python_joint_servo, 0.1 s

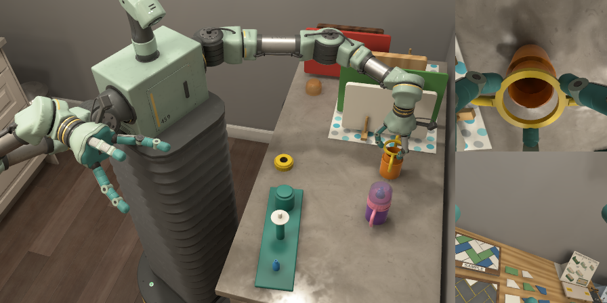R joints 17 102 29 134 -124 62 -59, 439 -344 597, 98 16 -14, 18 -98 12, 142, tips 0 -82 147, 71 41 147, -71 41 147. L joints 85 47 -91 54 -121 101 -63, 594 456 124, 0 0 -100, 78 -63 0, 62, tips 0 38 146, 34 -20 146, -34 -20 146. Torso joints 489. Base. Camera 1033 -629 1259, -53 46 -71, 72 69 -9
right.servo_j([0.298, 1.781, 0.506, 2.331, -2.160, 1.078, -1.038])
right.gripper.move(0.142)
right.move_thumb(0.000, -0.082, 0.147)
right.move_index(0.071, 0.041, 0.147)
right.move_middle(-0.071, 0.041, 0.147)
left.servo_j([1.484, 0.815, -1.586, 0.940, -2.117, 1.768, -1.101])
left.gripper.move(0.062)
left.move_thumb(0.000, 0.038, 0.146)
left.move_index(0.034, -0.020, 0.146)
left.move_middle(-0.034, -0.020, 0.146)
torso.move(0.489)
base.move(0.000, 0.000, 0.000)

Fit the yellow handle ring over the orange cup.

right.servo_j([0.299, 1.780, 0.506, 2.332, -2.160, 1.080, -1.039])
left.servo_j([1.455, 0.810, -1.577, 0.929, -2.112, 1.737, -1.093])
left.gripper.move(0.048)
left.move_thumb(0.000, 0.021, 0.141)
left.move_index(0.012, -0.007, 0.138)
left.move_middle(-0.011, -0.008, 0.138)
